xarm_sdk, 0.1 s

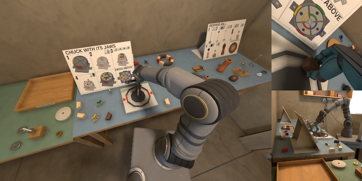R 441 181 898, -14 -8 -99, 98 11 -15, 19, tips 13 21 105, 17 53 105, 4 52 105. Base. Camera 12 165 1430, 59 5 -81, 8 -100 0
arm.set_servo_cartesian([441.3, 181.1, 898.0, -171.2, 3.3, 96.8])
arm.set_gripper_position(201)
arm.move_thumb(13.3, 20.9, 104.7)
arm.move_index(17.3, 53.0, 104.9)
arm.move_middle(3.9, 52.0, 105.2)
base.move(0.0, 0.0, 0.0)

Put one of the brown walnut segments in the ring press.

arm.set_servo_cartesian([444.1, 181.0, 894.2, -172.7, 3.4, 96.7])
arm.set_gripper_position(43)
arm.move_thumb(16.0, 48.8, 94.6)
arm.move_index(17.0, 36.9, 98.3)
arm.move_middle(3.9, 41.4, 100.7)
